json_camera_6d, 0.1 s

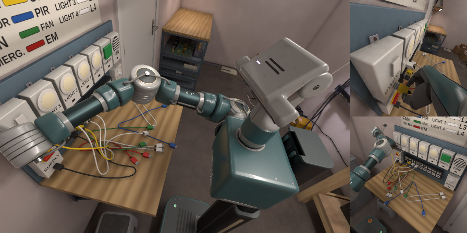R -416 77 530, -57 51 64, 16 -69 70, 9, tips 15 30 124, 15 62 125, 6 45 62, -10 43 56, -22 42 51. Base. Camera 738, 15 -69 -71
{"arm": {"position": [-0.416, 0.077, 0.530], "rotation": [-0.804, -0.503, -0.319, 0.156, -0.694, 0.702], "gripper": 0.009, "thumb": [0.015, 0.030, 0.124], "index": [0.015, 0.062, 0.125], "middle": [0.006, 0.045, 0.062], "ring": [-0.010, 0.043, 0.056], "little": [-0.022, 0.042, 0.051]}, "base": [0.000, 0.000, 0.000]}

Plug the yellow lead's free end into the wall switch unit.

{"arm": {"position": [-0.418, 0.076, 0.530], "rotation": [-0.802, -0.509, -0.313, 0.166, -0.693, 0.701], "gripper": 0.000, "thumb": [0.018, 0.044, 0.120], "index": [0.017, 0.048, 0.120], "middle": [0.006, 0.045, 0.063], "ring": [-0.011, 0.044, 0.055], "little": [-0.022, 0.042, 0.051]}, "base": [0.000, 0.000, 0.000]}
